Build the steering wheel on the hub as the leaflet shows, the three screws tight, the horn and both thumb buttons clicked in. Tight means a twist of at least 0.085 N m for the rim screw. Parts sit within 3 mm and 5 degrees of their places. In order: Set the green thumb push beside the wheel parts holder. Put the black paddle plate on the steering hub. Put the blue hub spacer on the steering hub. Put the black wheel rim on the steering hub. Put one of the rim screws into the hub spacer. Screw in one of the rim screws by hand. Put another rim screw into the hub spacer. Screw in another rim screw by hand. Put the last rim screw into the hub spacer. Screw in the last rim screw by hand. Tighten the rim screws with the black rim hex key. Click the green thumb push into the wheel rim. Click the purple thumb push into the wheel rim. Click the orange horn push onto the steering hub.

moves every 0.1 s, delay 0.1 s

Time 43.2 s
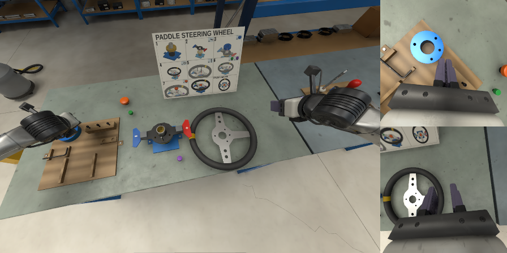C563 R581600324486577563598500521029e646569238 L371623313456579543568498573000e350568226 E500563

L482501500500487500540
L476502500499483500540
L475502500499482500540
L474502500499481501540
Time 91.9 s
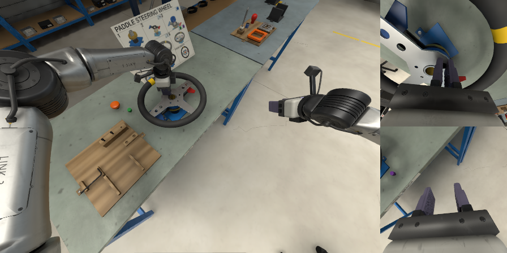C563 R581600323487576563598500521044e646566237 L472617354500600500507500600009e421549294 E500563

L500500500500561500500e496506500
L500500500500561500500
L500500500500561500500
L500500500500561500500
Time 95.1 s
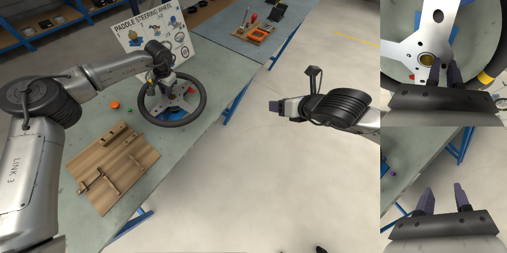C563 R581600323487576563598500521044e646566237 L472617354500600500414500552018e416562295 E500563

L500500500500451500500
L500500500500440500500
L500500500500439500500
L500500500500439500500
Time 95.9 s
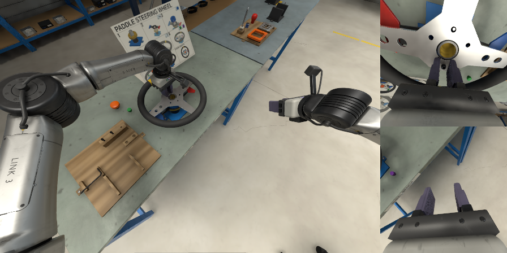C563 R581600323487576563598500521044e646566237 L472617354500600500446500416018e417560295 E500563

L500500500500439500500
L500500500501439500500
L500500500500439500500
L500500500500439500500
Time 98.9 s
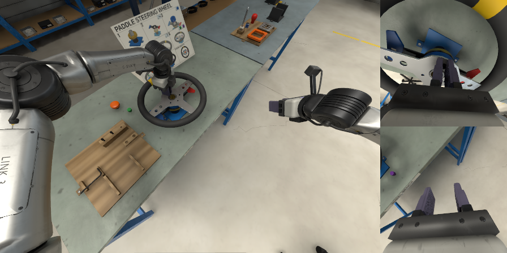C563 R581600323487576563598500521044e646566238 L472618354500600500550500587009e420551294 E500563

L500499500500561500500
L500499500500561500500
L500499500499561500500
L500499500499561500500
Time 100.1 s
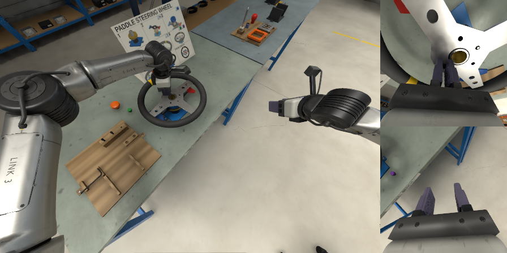C563 R581600323487576563598500521044e646566237 L472618354499600500498500400009e417559295 E500563

L501499500500560499500e499501500
L501499500500561500500
L501499499500561500500
L501499499499561500500
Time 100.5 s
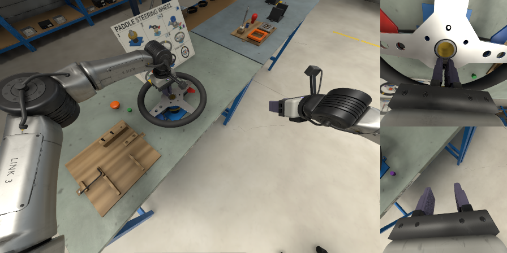C563 R581600323486576563598500521044e646566237 L472618354500600500422500438009e417560295 E500563

L501499499499561500500
L501499499500561500500
L501499499500557500510
L500499499499537500509
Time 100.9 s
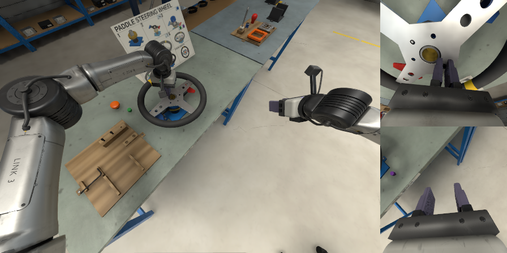C563 R581600323487576563598500521044e646566237 L472618354500600500402500521009e416563295 E500563

L500499499499514500500
hold
L500499500
hold
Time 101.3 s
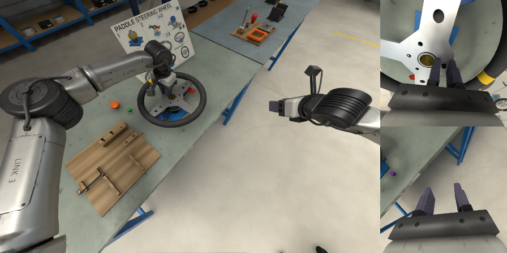C563 R581600323487576563598500521044e646566237 L472617354500600500414500551018e416563295 E500563

L500500500500500500500
hold
hold
hold
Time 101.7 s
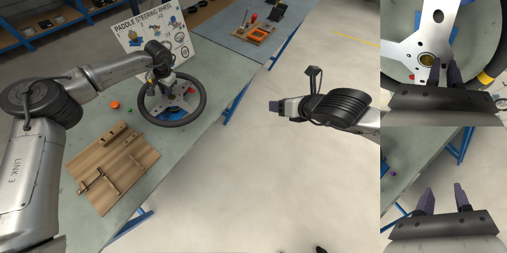C563 R581600323487576563598500521044e646566237 L472617354500600500414500551018e416563295 E500563

L500500500500475500500e501495500
L500500500500451500500
L500500500500440500500
L500500500500439500500
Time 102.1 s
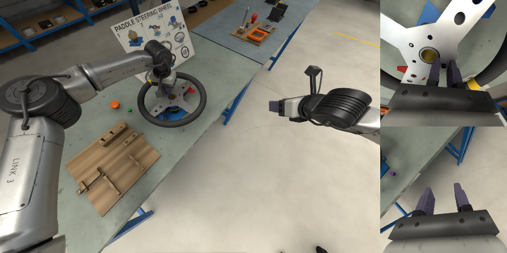C563 R581600323487576563598500521044e646566237 L472617354500600500400500509018e416562295 E500563

L500500500500439500500
L500500500500439500500
L500500500500439500500e502493500
L500500500500439500500
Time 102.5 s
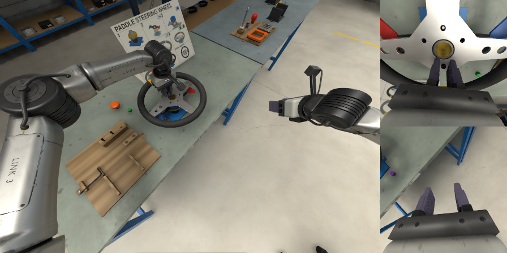C563 R581600323487576563598500521044e646566237 L472617354500600500430500429018e416561295 E500563

L500500500500439500500
L500500500500438500500
L500499500500439500500
L500500500500439500500
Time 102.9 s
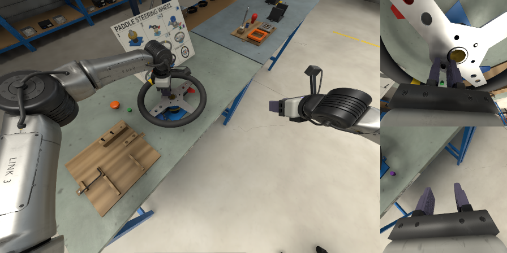C563 R581600323487576563598500521044e646566237 L472617354500600500511500401018e417559295 E500563

L500500500500439500500
L500500500500439500500e503492500
L500500500500439501500
L500500500500438500500
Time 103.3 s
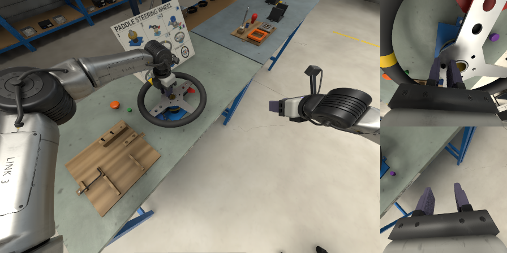C563 R581600323487576563598500521044e646566237 L472617354500600500583500445018e418556294 E500563

L500500500500438500500
L500500500500439500500
L500499500500439500500
L500499500500439500482e504489499
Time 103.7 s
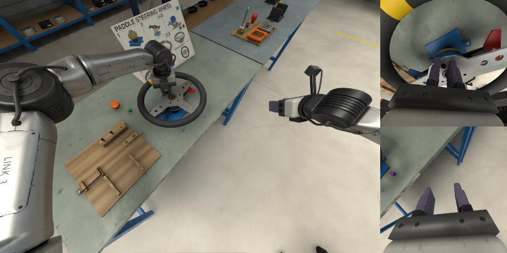C563 R581600323487576563598500521044e646566237 L472617354500600500595500530018e419554294 E500563

L500500500500439501500
L500500500500443500500
L500500500500463500500
hold
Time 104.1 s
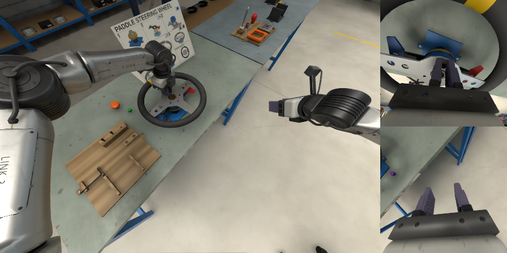C563 R581600323487576563598500521044e646566237 L472618354500600500543500590009e420550294 E500563

hold
L500500500500500500500
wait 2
L500500500500525500500
L500500500500549500500
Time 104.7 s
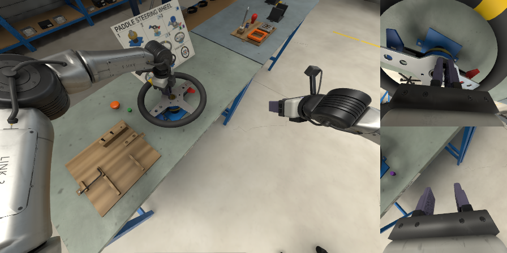C563 R581600323487576563598500521044e646566237 L472618354500600500540500592008e420550294 E500563

L500500500500560500500
L500500500500561500500
L500500500500561500500
L500500500500561500500
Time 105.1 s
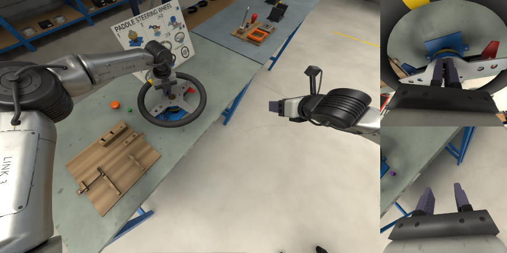C563 R581600323487576563598500521044e646566237 L472618354500600500596500529008e419553294 E500563

L500500500500561500500
L500500500500562500500e498504500
L501500500499561500500
L501500500499561500500
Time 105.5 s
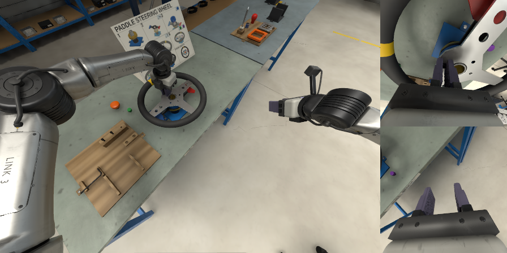C563 R581600323487576563598500521044e646566237 L472618354500600500583500444008e418556294 E500563

L501500500500561500500
L501500500500561499500
L501500500500561499500
L501500500500561500500e498502499
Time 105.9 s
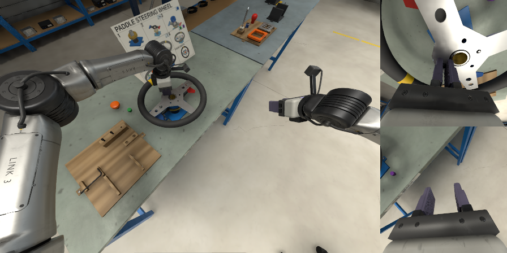C563 R581600323487576563598500521044e646566237 L472618354500600500510500401008e417559295 E500563

L501500500500562500500
L501500500499562500500
L501500500499562500500
L501500500500561500500
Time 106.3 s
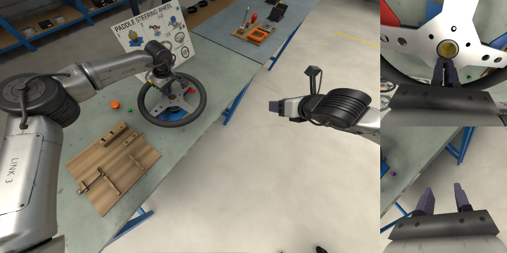C563 R581600323487576563598500521044e646566237 L472617354500600500429500429008e417560295 E500563

L500500500500562500500
L500500500500562500500
L500500500500562500500e499502500
L501500500500557500510
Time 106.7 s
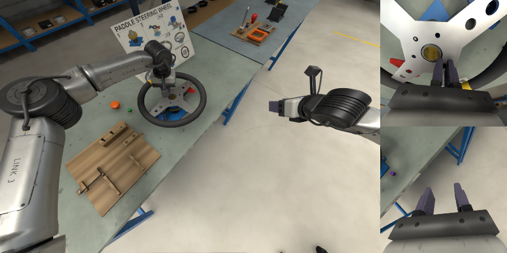C563 R581600323487576563598500521044e646566237 L472617354500600500401500510008e416563295 E500563

L501500500500536500500
L501500500500515500500
hold
hold
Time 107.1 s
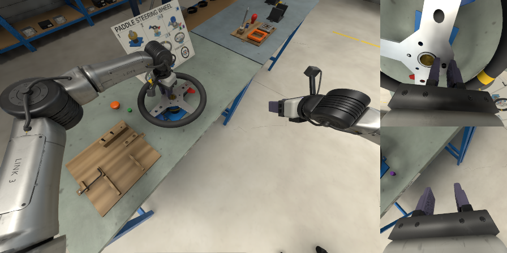C563 R581600323487576563598500521044e646566237 L472618354500600500414500552019e416563295 E500563

L499500500
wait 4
L500493500
L499486499500499500504
L494484496500494500500
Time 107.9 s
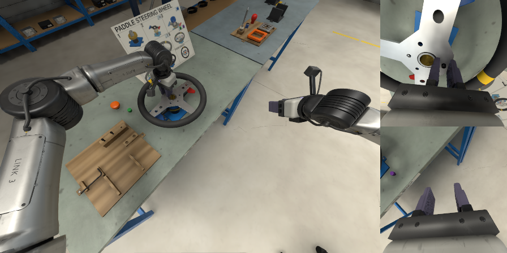C563 R581600323487576563598500521044e646566237 L472617353500600500414500551019e416563295 E500563

L487488491500488500500
L476491483500479500500
L466493476500471500500
L458494471499465500500e454489478
